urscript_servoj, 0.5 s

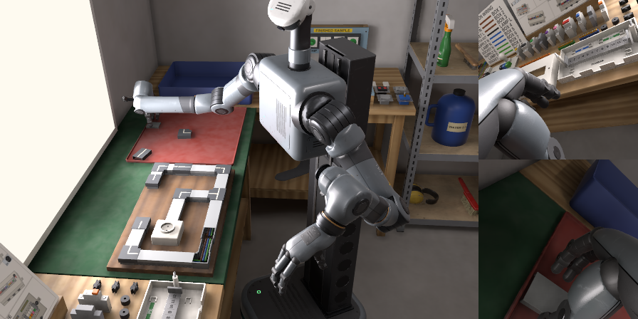R joints 12 43 17 60 -2 -89 91, 390 -742 835, 0 0 -100, -48 -88 0, 50, tips 16 14 123, 27 80 125, 6 80 125, -13 40 67. L joints -25 29 55 140 65 -98 -10, 298 504 1024, 0 0 -100, -100 0 0, 96, tips 17 13 122, 29 -106 123, 6 -107 125, -18 -107 121. Torso joints 674. Base. Camera 683 1197 1839, -29 -79 -54, -93 36 -4
servoj([0.2166, 0.7474, 0.3003, 1.0419, -0.0272, -1.5603, 1.5799]) # right
rq_move(123) # right
set_thumb([0.016, 0.014, 0.123]) # right
set_index([0.027, 0.080, 0.125]) # right
set_middle([0.006, 0.080, 0.125]) # right
set_ring([-0.013, 0.040, 0.067]) # right
servoj([-0.4348, 0.5056, 0.9646, 2.4460, 1.1295, -1.7183, -0.1660]) # left
rq_move(0) # left
set_thumb([0.017, 0.013, 0.122]) # left
set_index([0.029, -0.106, 0.123]) # left
set_middle([0.006, -0.107, 0.125]) # left
set_ring([-0.018, -0.107, 0.121]) # left
set_torso([0.674])
set_base([0.000, 0.000, 0.0000])

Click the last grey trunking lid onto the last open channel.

servoj([0.2308, 0.7349, 0.2802, 0.9767, -0.0330, -1.5051, 1.6008]) # right
rq_move(122) # right
set_thumb([0.016, 0.013, 0.123]) # right
servoj([-0.4340, 0.5073, 0.9614, 2.4496, 1.1272, -1.7193, -0.1610]) # left
set_base([0.000, 0.000, 0.0003])
